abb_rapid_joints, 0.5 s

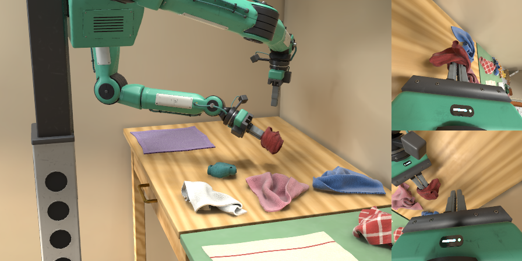R joints 72 1 -97 56 83 -75 -90, 640 62 341, -7 2 -100, 54 84 -2, 4. L joints 0 -1 -27 86 -163 25 -154, 572 -42 246, 73 -51 -46, -13 -76 64, 3. Torso joints 885. Base. Camera -136 -1748 846, 25 92 -30, 97 -26 0
T_ROB_R: MoveAbsJ [71.6,0.7,-97.3,56.5,82.6,-74.7,-89.9], vmax, fine, tool0;
T_ROB_R: g_MoveTo 3.7;
T_ROB_L: MoveAbsJ [0.1,-1.3,-26.8,85.6,-163.5,24.5,-154.1], vmax, fine, tool0;
T_ROB_L: g_MoveTo 3.5;
Set_torso [885.3];
Set_base [0.0,0.0,0.0];

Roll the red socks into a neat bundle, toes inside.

T_ROB_R: MoveAbsJ [70.3,4.0,-97.2,57.6,82.5,-73.6,-91.3], vmax, fine, tool0;
T_ROB_R: g_MoveTo 6.9;
T_ROB_L: MoveAbsJ [3.2,0.7,-29.6,79.0,-159.2,21.1,-155.6], vmax, fine, tool0;
T_ROB_L: g_MoveTo 2.1;
Set_base [0.0,-0.1,0.0];
